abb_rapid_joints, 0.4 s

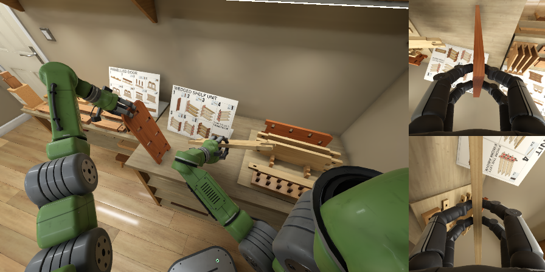R joints -26 -40 81 69 -22 -117 82, 492 -237 1003, 46 -74 -48, 62 -13 78, 9, tips 19 -12 145, 18 13 146, -18 13 146, -18 -12 145. L joints 5 43 56 16 73 -123 -78, 713 124 1112, 26 -48 -84, 61 75 -24, 9, tips 18 14 146, 18 -11 146, -18 -12 145, -18 13 146. Torso joints 701. Base. Head -18 48. Camera 108 -24 1546, 64 -21 -74, -31 -95 0
T_ROB_R: MoveAbsJ [-26.5,-40.1,81.3,68.9,-21.9,-116.9,82.0], vmax, fine, tool0;
T_ROB_R: g_MoveTo 9.2;
T_ROB_R: Set_thumb [18.7,-12.0,145.0];
T_ROB_R: Set_index [18.4,13.1,145.8];
T_ROB_R: Set_middle [-18.4,13.0,145.8];
T_ROB_R: Set_ring [-18.4,-12.3,145.3];
T_ROB_L: MoveAbsJ [4.7,43.0,56.2,16.1,72.9,-122.6,-78.4], vmax, fine, tool0;
T_ROB_L: g_MoveTo 9.2;
T_ROB_L: Set_thumb [18.4,13.9,145.8];
T_ROB_L: Set_index [18.4,-11.3,145.6];
T_ROB_L: Set_middle [-18.4,-11.7,145.5];
T_ROB_L: Set_ring [-18.4,13.4,146.0];
Set_torso [700.5];
Set_base [0.0,0.0,0.0];
Set_head [-18.0,47.9];

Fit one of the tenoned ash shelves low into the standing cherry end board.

T_ROB_R: MoveAbsJ [-46.2,-30.2,57.9,54.8,-51.8,-112.0,119.0], vmax, fine, tool0;
T_ROB_R: g_MoveTo 0.0;
T_ROB_R: Set_thumb [18.6,13.0,130.5];
T_ROB_R: Set_index [18.4,-23.7,122.2];
T_ROB_R: Set_middle [-18.4,-24.6,121.3];
T_ROB_R: Set_ring [-18.4,23.7,122.5];
T_ROB_L: MoveAbsJ [4.6,42.9,55.9,16.0,72.5,-122.8,-78.5], vmax, fine, tool0;
T_ROB_L: g_MoveTo 0.0;
T_ROB_L: Set_thumb [18.4,-12.2,131.7];
T_ROB_L: Set_index [18.4,24.7,121.7];
T_ROB_L: Set_middle [-18.4,25.9,120.9];
T_ROB_L: Set_ring [-18.4,-25.8,120.1];
Set_base [-0.1,0.0,0.0];
